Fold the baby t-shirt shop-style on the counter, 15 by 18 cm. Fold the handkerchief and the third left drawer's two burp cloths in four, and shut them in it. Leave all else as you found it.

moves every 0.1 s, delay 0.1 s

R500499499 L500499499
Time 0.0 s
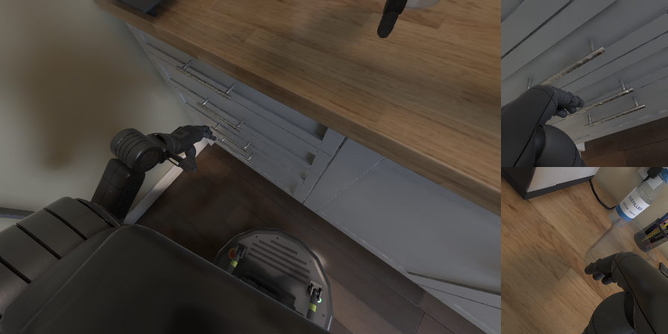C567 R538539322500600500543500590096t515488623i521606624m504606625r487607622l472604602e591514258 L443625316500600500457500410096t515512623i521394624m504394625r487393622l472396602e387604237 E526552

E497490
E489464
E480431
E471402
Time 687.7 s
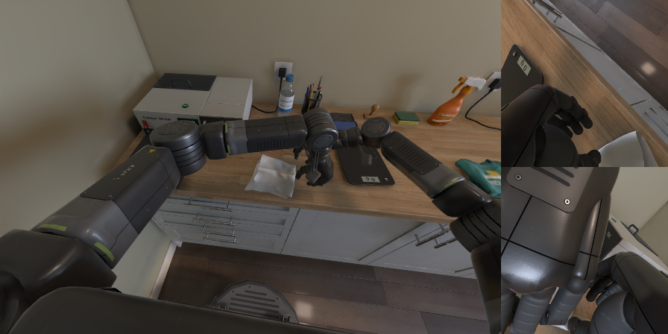C550 R543620361462592509412461528029t515525625i521569625m504569625r488569622l472571609e607582280 L540621339466590529410460516028t515475624i521432625m504432625r487432621l473429609e459569322 E508550

hold
Lt500503500i500497500m500497500r500496500l500497500
R500497499500500499500 L496497499499498498500t500507500i500493500m500493500r500493500l500493500
R503495498499502498500 L493495499499496496500
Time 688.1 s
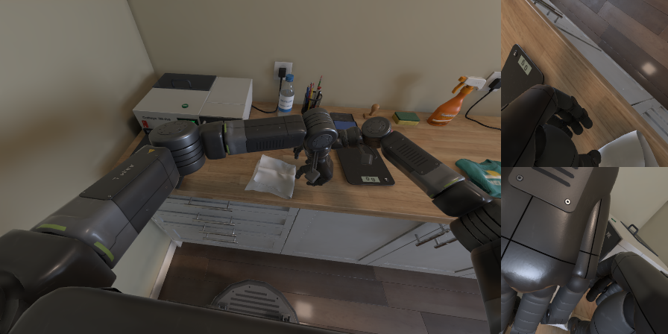C550 R543620361462592509412461528029t515525625i521569625m504569625r488569622l472571609e607582280 L540621339466590529410461516031t515476624i521430625m504430625r487429621l473428609e458570322 E508550

R507493497499503497500 L489493499498493493500r500496500
R510493496499504496500 L485492499498492491500
R512492496499505495500e511487495 L482490499497490489500
R512491495498506495500 L480489499497489488500
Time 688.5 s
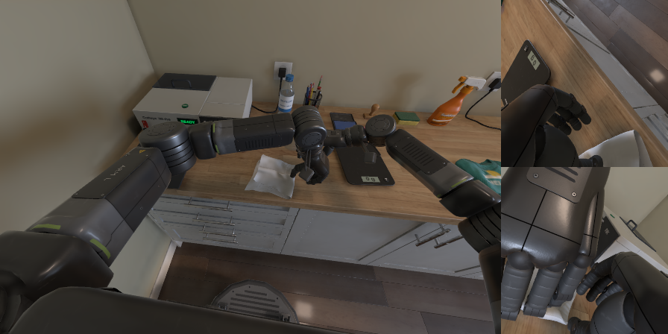C550 R546618360466594509412465533029t515525625i521569625m504569625r488569622l472571609e611579278 L536618339473593523405471508041t515481624i521425625m504425625r487424621l472422609e448572323 E508550

R512491494498506495500 L478489499497489488500
R512493494498506494500 L477491498497489488500
R511493493498505494500 L477491498496489488500
R510493493498505495500 L477492499496488488500
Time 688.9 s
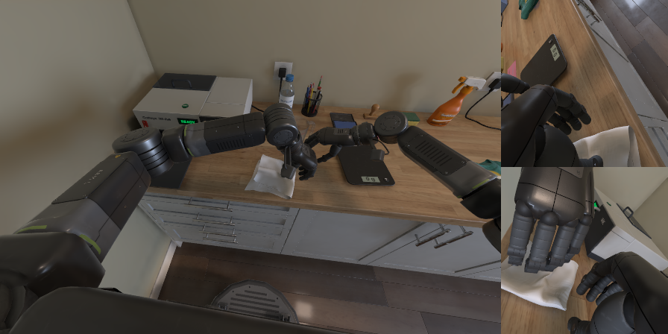C550 R552615358474596509413473541029t515525625i521569625m504569625r488569622l472571609e615574275 L528615338486598516401487494042t515481624i521425625m504425625r487424621l472422609e433576321 E508550

R509493493498506495500 L476493499496488488500
R508494492498506495500 L475494499497489488500
R507495492498506494500 L474495499497489488500
R505495492498506494500 L473496498497489488500
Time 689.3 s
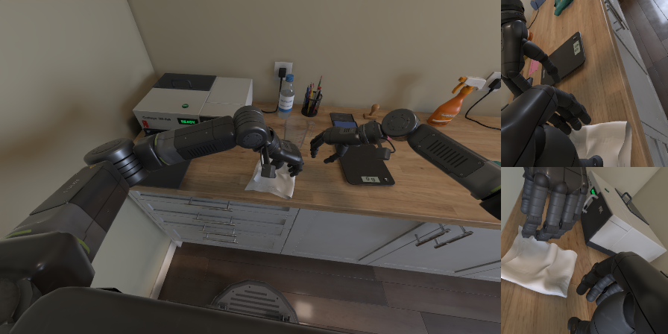C550 R557613355482598508415480549029t515525625i521569625m504569625r488569622l472571609e619570271 L520612338501599510403504478042t515481624i521425625m504425625r487424621l472422609e417581316 E508550

R503496492498506495500 L473497498497488488500
R502496492498505495500 L473498498498488489500
R501497492499505495500 L473499498501487491500
R500498492499506496500 L473500497504486494500
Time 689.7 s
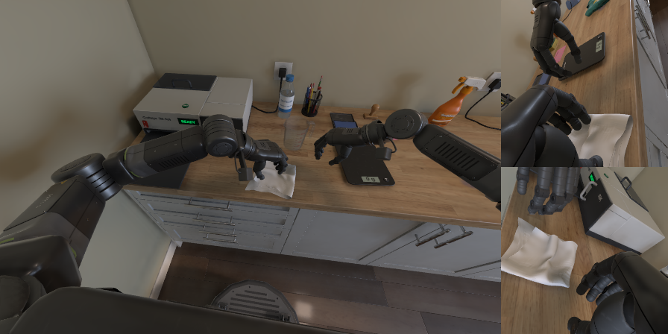C550 R559612353490599506418488556029t515525625i521569625m504568625r488569622l472571609e621567270 L510611338516598508409518462042t515481624i521425625m504425625r487424621l472422609e403585308 E508550

R499499491500507498500 L473500496506485495500e473505479
R499499490500508500500e506494492 L472500496506484496500
R498500488500508501500 L471500496506484496500
R498499488501508501500 L470501497506485496500
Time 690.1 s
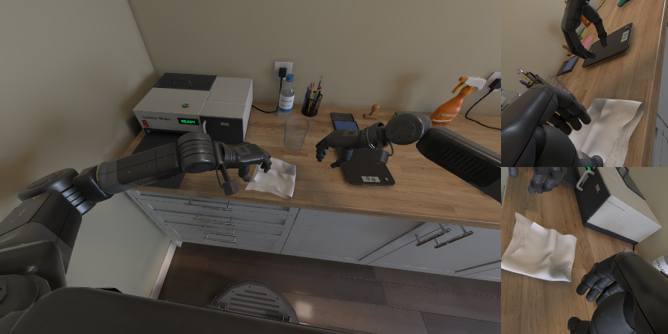C550 R559612349493600506424490564029t515525625i521569625m504569625r488569622l472571609e624565266 L499611337520596519421527445042t515481624i521425625m504425625r487424621l472422609e393587299 E508550

R497501487501508501500 L470502497506485496500
R497501486501508501500 L469501497507485496500
R497501484501508501500 L469501496507485496500
R497501483501508501500 L468502496506485496500
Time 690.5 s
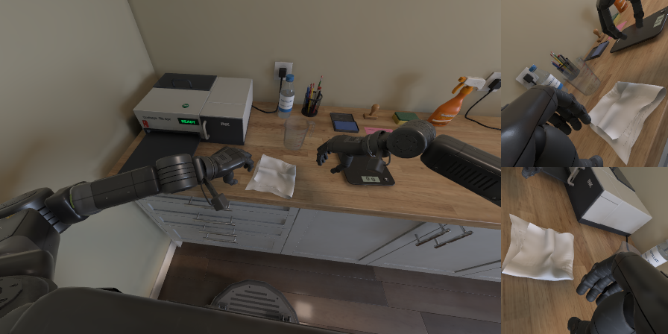C550 R558613344492599509431488572029t515525625i521569625m504569625r488569622l472571609e626564261 L487612337520593532436537433042t515481624i521425625m504425625r487424621l472422609e384589287 E508550

R497502482501507500500 L468503496506485496500
R497502482501507500500 L467504497506484496500
R497502481501508501500 L466504497506484496500
R497503480501508501500 L465504497507485496500
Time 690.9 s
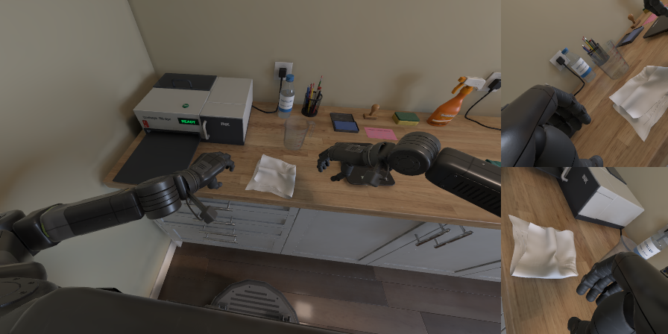C550 R557614338493599511439487579029t515525625i521569625m504569625r488569622l472571609e629564256 L474613336518588544454547424042t515481624i521425625m504425625r487424621l472422609e376589275 E508550

R497504479501508501500 L465505497507485496500e484490474
R496504479501508501500 L465506497506485496500
R497505479501508501500 L464507497506484496500
R496505480501508501500 L464507498506484496500
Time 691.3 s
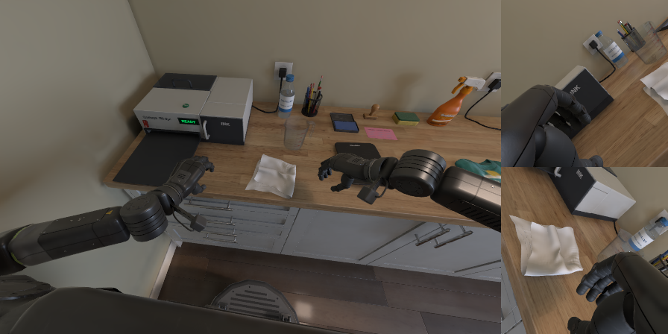C550 R556615330493599514449484585029t515525625i521569625m504569625r488569622l472571609e631565250 L460615336513583554473556421042t515481624i521425625m504425625r487424621l472422609e370585265 E508550

R497505481501507501500 L466507498506485496500
R496504483501506501500 L469507499505487497500
R498504487500505500500 L475506499504490498500
R498503491500503500500 L483504499503493498500
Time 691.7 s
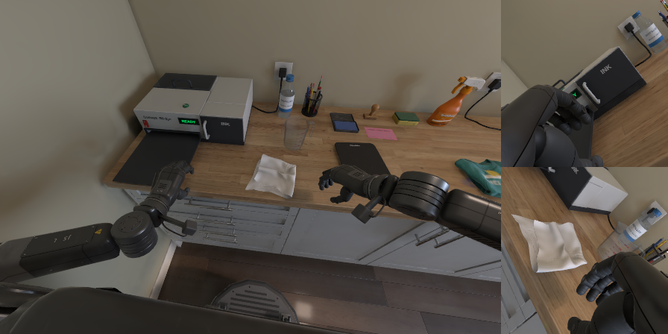C550 R554617322493598516458482589029t515525625i521569625m504569625r488569622l472571609e631567246 L446618335506578562492563422042t515481624i521425625m504425625r487424621l472422609e367581259 E508550

R499502495 L491502500502496499500
hold
hold
hold
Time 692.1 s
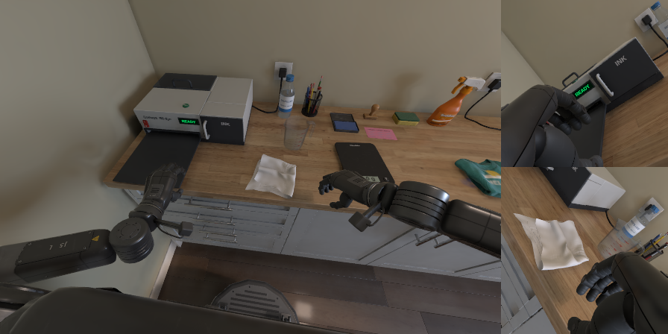C550 R554618320493598516459482590029t515525625i521569625m504569625r488569622l472571609e631567245 L443619335504576565496565424042t515481624i521425625m504425625r487424621l472422609e367581258 E508550

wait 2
R501500502 L500500501
hold
R501500501
L501500501
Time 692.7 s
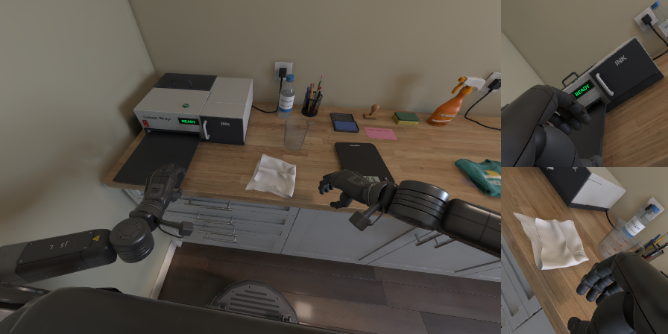C550 R554618321493598516459482590029t515525625i521569625m504569625r488569622l472571609e631567245 L443619335504576564496565424042t515481624i521425625m504425625r487424621l472422609e367581259 E508550

hold
hold
B499498500
B497490501
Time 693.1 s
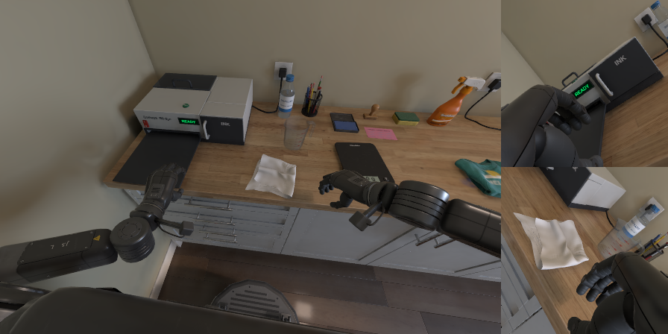C550 R554618321493598516459483590029t515525625i521569625m504569625r488569622l472571609e632567245 L443619335504576564496565424042t515481624i521425625m504425625r487424621l472422609e368581258 E508550

R501500500500501500500 B492479503
B488468505
B484458506
L504497497 B482450506
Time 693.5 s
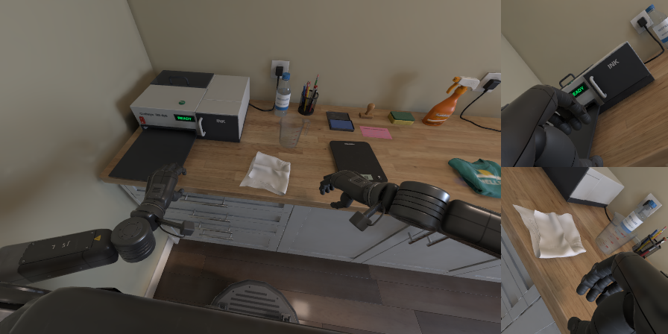C550 R556619320493599516460483590029t515525625i521569625m504569625r488569622l472571609e633567244 L444619335504576564496564424042t515481624i521425625m504425625r487424621l472422609e369582258 E508550

B480444507
B479442508
B478441508
B479443508
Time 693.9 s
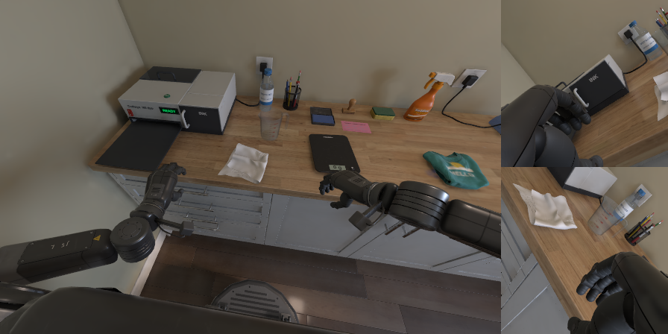C550 R554619321493598516460483590029t515525625i521569625m504569625r488569622l472571609e631567245 L443619335504576564496565424042t515481624i521425625m504425625r487424621l472422609e367581259 E508550

B481447507
B483453506
B486461505
B489471504
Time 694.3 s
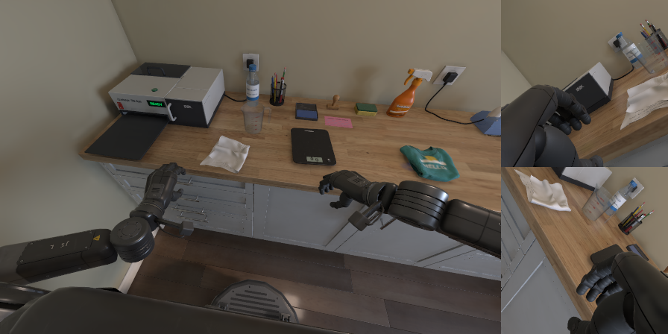C550 R554619321493598516460482590029t515525625i521569625m504569625r488569622l472571609e630567246 L442619336503576565496565424042t515481624i521425625m504425625r487424621l472422609e366581259 E508550

B494483503
hold
hold
hold
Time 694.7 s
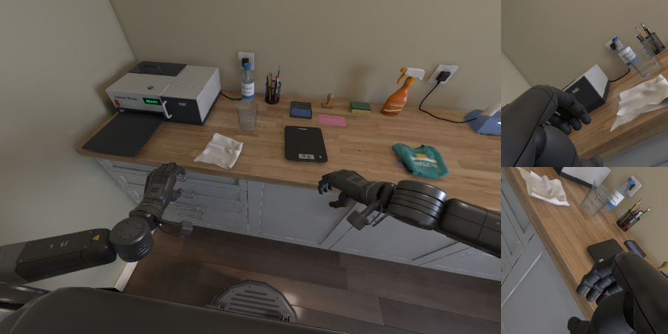C550 R554619321493598516460482590029t515525625i521569625m504569625r488569622l472571609e630567246 L442619336503576565496565424042t515481624i521425625m504425625r487424621l472422609e366581259 E508550

hold
hold
hold
hold
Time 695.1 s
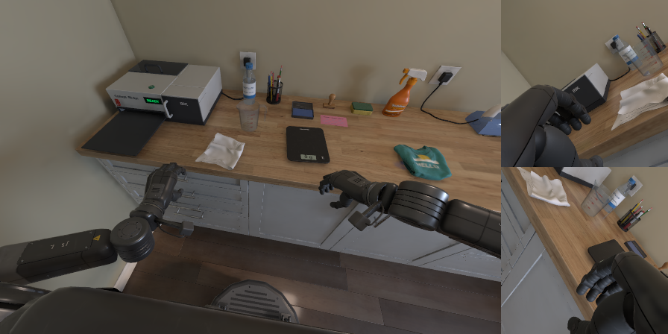C550 R554619321493598516460483590029t515525625i521569625m504569625r488569622l472571609e631567245 L443619335504576564496565424042t515481624i521425625m504425625r487424621l472422609e367581259 E508550

hold
hold
hold
R500503500e500507499 L500503500e501506497
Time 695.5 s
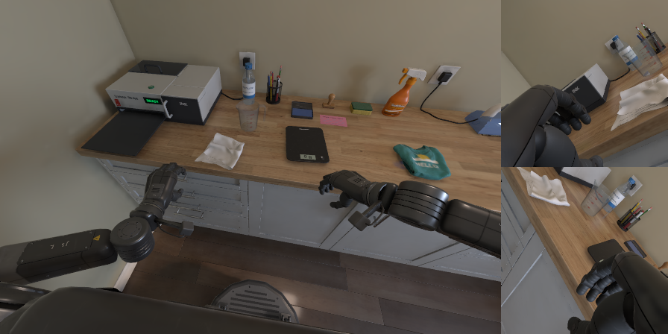C550 R554619321493598516460483590029t515525625i521569625m504569625r488569622l472571609e632567245 L443619335504576564496565424042t515481624i521425625m504425625r487424621l472422609e367581258 E508550

R500509500e499516498 L501509500e501515493
R500516500e499524498 L501516500e502524491
R500521500e499528498 L500521500e502529491
R501526500e499532498 L500526500e503533490
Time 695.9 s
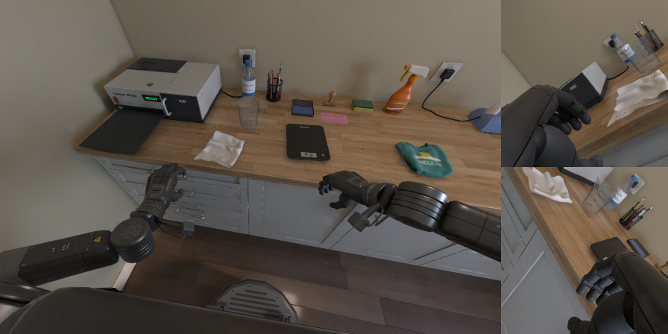C550 R554619321493598516460483590029t515525625i521569625m504569625r488569622l472571609e631570244 L443620335504576564496565424042t515481624i521425625m504425625r487424621l472422609e368584255 E508550

R500528501e499533498 L500528500e503534490
R500526501e499531499 L500526501e503532491
R500524501e500529500 L500524501e502529493
R500523501e500528500 L500523501e502529494
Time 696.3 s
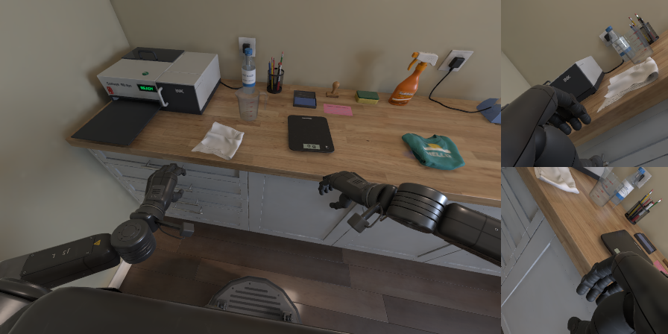C551 R554620319493598516460483590029t515525625i521569625m504569625r488569622l472571609e630573242 L442621333504576564496565424042t515481624i521425625m504425625r487424621l472422609e369587250 E508550

R500524501499500500500e500528500 L500524501e503530493
R500523500e500527500 L500522501499500500500e503528494
R501522500e500526500 L501522501e503528493
R501520501e501524500 L501520500e502526494
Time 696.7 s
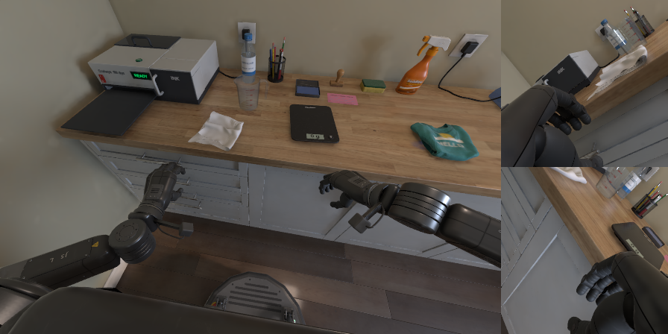C552 R554620316493599515460483590029t515525625i521569625m504569625r488569622l472571609e630574239 L442620331504577564496564423042t515481624i521425625m504425625r487424621l472422609e369589245 E508550

R501521501e501525501 L500522500e504528492
R500523501e501527501 L500524501e504529492
R500523501e500528501 L500527501499500500500e503528495
R500521501e501527501 L500528501498500500500e502525500
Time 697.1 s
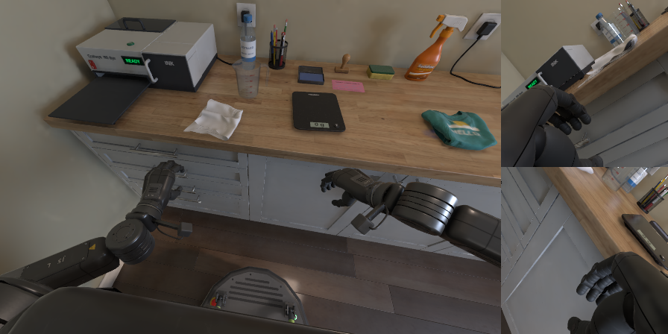C554 R553619313493599515460483590029t515525625i521569625m504569625r488569622l472571609e630575236 L441620327504577563496563423042t515481624i521425625m504425625r487424621l472422609e370590238 E508550

R500521501e501527501 L500530502497500501500e501523503
R500519501e501526501 L500529501e500522504
R500514500e502524502 L500523501498500500500e498518506
R500508500501500500500e501518500 L500514501e498511505
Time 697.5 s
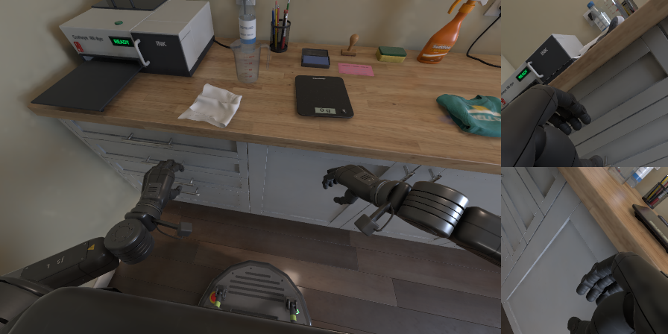C556 R553616308493599515460483590029t515525625i521569625m504569625r488569622l472571609e630574232 L441621322503579561496561421042t515481624i521425625m504425625r487424621l472422609e369588235 E508550

Re500509499 L500504501
hold
R500500500
hold
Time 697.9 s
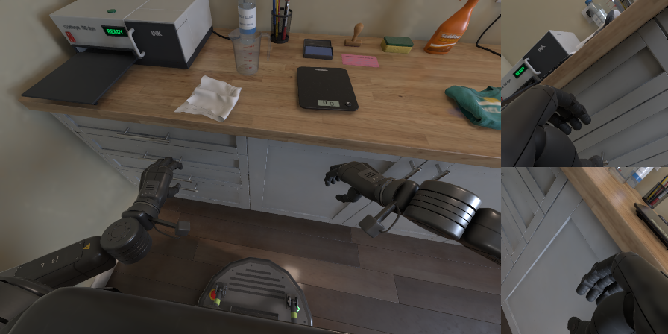C557 R552614307493598516460482590029t515525625i521569625m504569625r488569622l472571609e629575231 L440620321503579561496561421042t515481624i521425625m504425625r487424621l472422609e369587234 E508550

hold
L495506501
L489511503501500500500
L482519505502500500500
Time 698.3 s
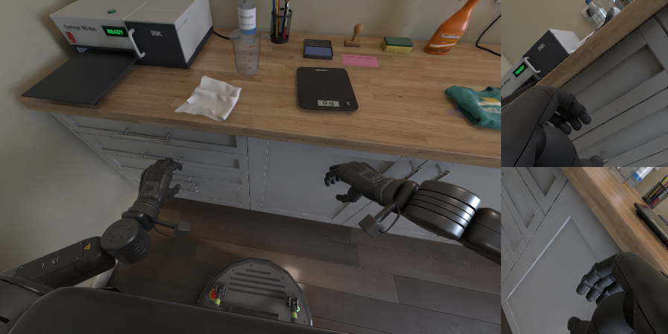C557 R552615307493598516460482590029t515525625i521569625m504569625r488569622l472571609e629575230 L438622322503579561496561421042t515481624i521425625m504425625r487424621l472422609e368586233 E508550

L478524506503500500500
L474530508504500500500e500497489
L472534509505500500500e503503489
L472537510505500500500
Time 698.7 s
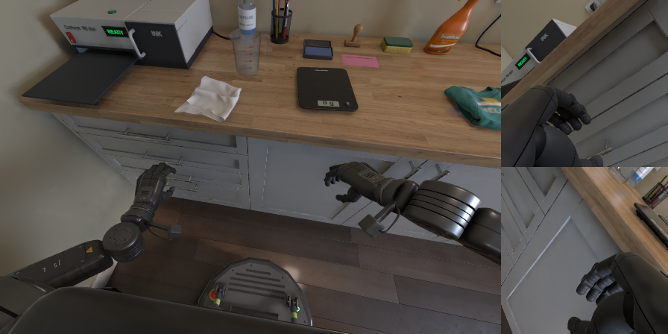C557 R552615307493598516460482590029t515525625i521569625m504569625r488569622l472571609e629575231 L429634325503576565496565424042t515481624i521425625m504425625r487424621l472422609e368585229 E508550

L474538511504500500500
L477538512504500500500
L479539513504500500500
L482541513503500500500e514523505
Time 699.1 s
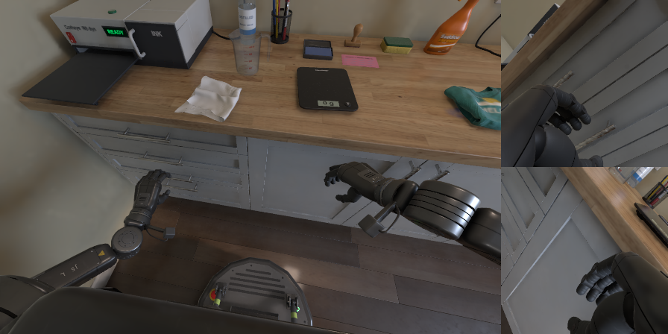C557 R552615307493598516460482590029t515525625i521569625m504569625r488569622l472571609e629575231 L419649330504572570496570429042t515481624i521425625m504425625r487424621l472422609e373593226 E508550

L483541515502500500500
L485540517502500500500
L487540518502500500500
L490538517502500500500
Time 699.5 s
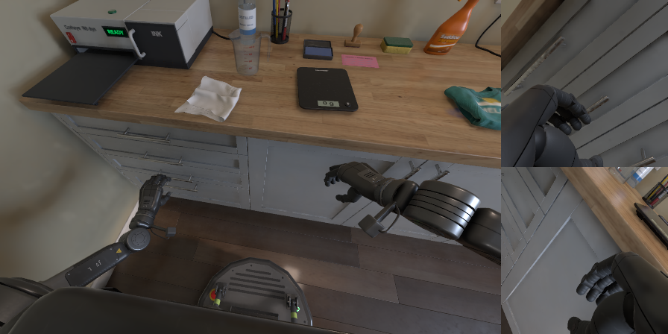C557 R552615307493598516460482590029t515525625i521569625m504569625r488569622l472571609e629575231 L413666336504569572496572431042t515481624i521425625m504425625r487424621l472422609e379602232 E508550

L492534516502500500500
L494527513502500500500
L496518509
L498510505
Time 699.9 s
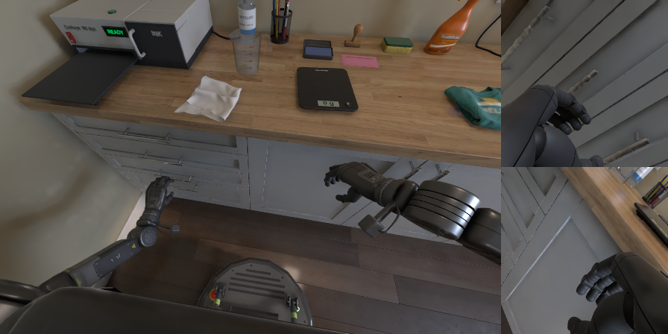C557 R552615307493598516460482590029t515525625i521569625m504569625r488569622l472571609e629575230 L410677341504567574496574433042t515481624i521425625m504425625r487424621l472422609e385609239 E508550

hold
hold
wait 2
L500502502t500496500i500502500m500502500r500502500l500502500
L499505505501501500500t500497500i500501500m500500501r500505500l500504500
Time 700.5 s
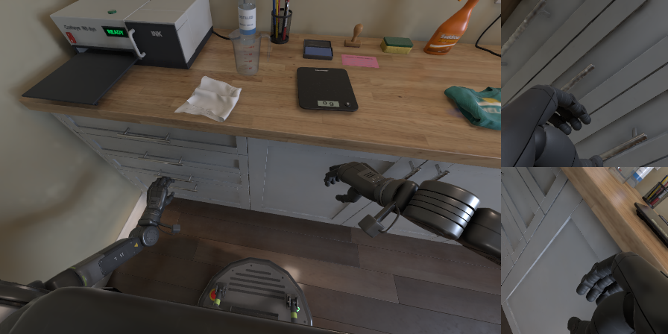C557 R552615307493598516460482590029t515525625i521569625m504569625r488569622l472571609e629575230 L410678342504567574496574433042t515481624i521425625m504425625r487424621l472422609e386610240 E508550

L499509509t501490499i500504500m500502500l500504500
L499512512501502500500t500498500m500503500
L499515514501503499500t500494499i500503500
L500515515501503499500t500503500i500501500
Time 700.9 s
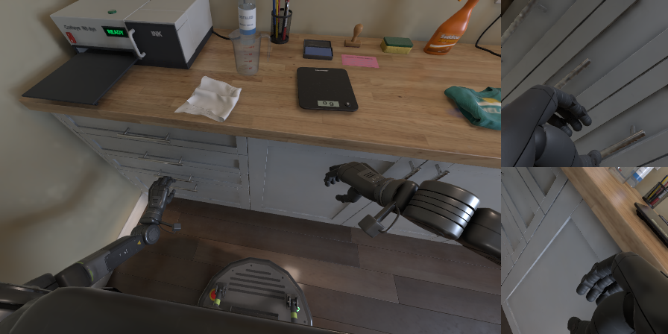C557 R552615307493598516460482590029t515525625i521569625m504569625r488569622l472571609e629575230 L410682346506566575495575434032t515475624i521429625m504428625r487429621l472426609e389612246 E508550

L501515515501503499500m500501500e510502532
L502512512e504494540
L497505509501501501500e499490534
Le499493517
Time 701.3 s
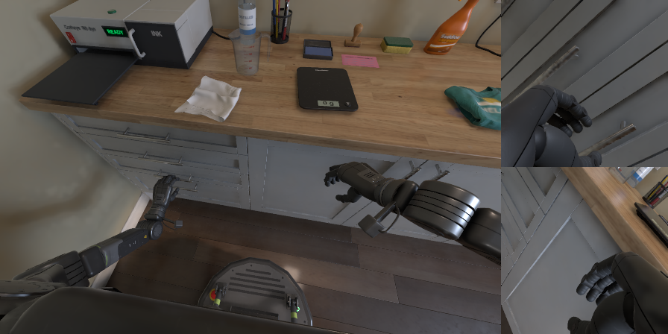C557 R552615307493598516460482590029t515525625i521569625m504569625r488569622l472571609e629575230 L410687351510565576493576436033t515477624i521430625m504429625r487429621l472426609e392611259 E508550

hold
hold
hold
hold
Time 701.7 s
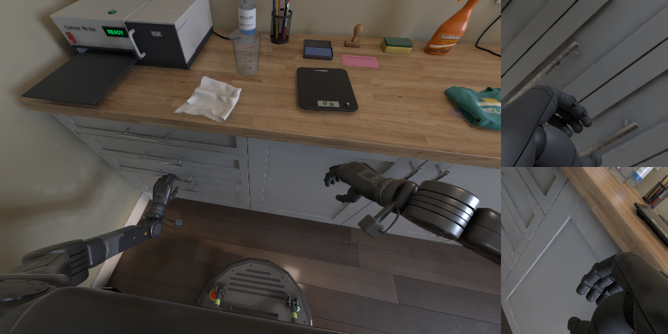C557 R552615307493598516460482590029t515525625i521569625m504569625r488569622l472571609e629575230 L409688352509565576493576436033t515477624i521430625m504429625r487429621l472426609e392611261 E508550

hold
Lt500496500i500504500m500505500r500504500l500505500
hold
Li500504500m500505500r500504500l500505500
Lt500497500i500504500m500505500r500504500l500505500
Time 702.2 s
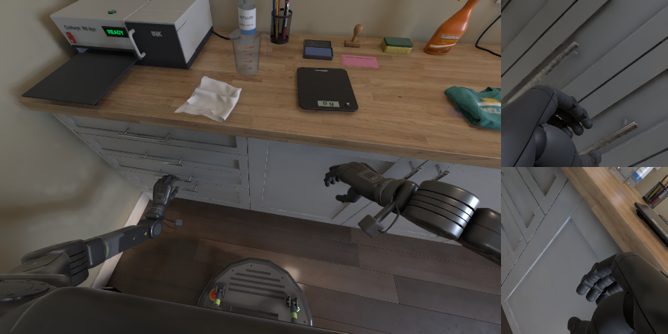C557 R552615307493598516460482590029t515525625i521569625m504569625r488569622l472571609e629575230 L410688352509565576492576436025t515474624i521433625m504434625r487433621l472431609e392611261 E508550

Li500504500m500505500r500504500l500505500
Lt500497500i500504500m500505500r500504500l500506500
Li500504500m500505500r500505500l500506500
Lt499497500i500504500m500505500r500504500l500506500
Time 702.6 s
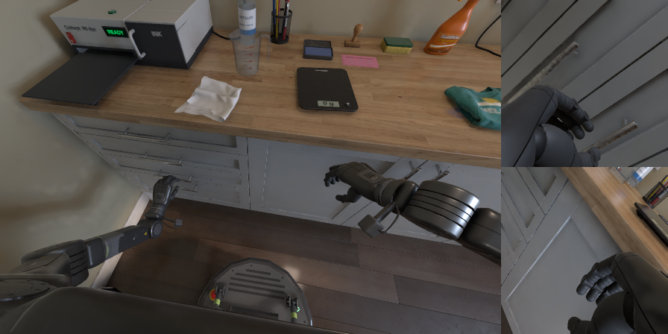C557 R552615307493598516460482590029t515525625i521569625m504569625r488569622l472571609e629575230 L410688352509565576492576436017t516471624i521438625m504440625r487438621l472438609e392611261 E508550

Lt499497500i500505500m500505500r500505500l500506500
Lt500497500i500505500m500505500r500505500l501506500
Lt500497500i500505500m500505500r500505500l501505500
Lt500496500i500505500m500505500r500505500
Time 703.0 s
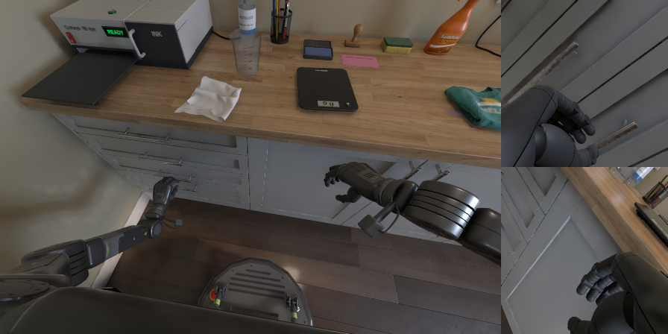C557 R552615307493598516460482590029t515525625i521569625m504569625r488569622l472571609e629575230 L410688352509565576492576436009t515468624i521443625m504445625r487443621l472445610e392611261 E508550

Li500505500r500505500
Lt500496501i500504500
Lt500496501
Lt500495500
